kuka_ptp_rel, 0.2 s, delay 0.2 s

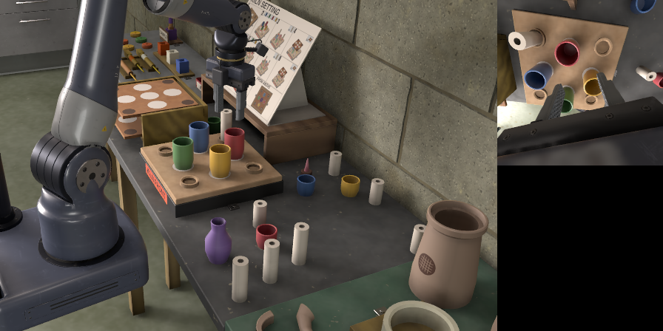R joints -18 27 85 0 69 0, 477 135 192, 0 1 -100, 30 -96 -1, 55. Torso joints 431. Base. Camera -187 -949 760, 48 72 -49, 84 -54 3

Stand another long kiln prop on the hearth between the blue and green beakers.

PTP_REL {A1 5.72, A2 -3.95, A3 5.84, A4 -0.02, A5 -1.88, A6 -5.71}
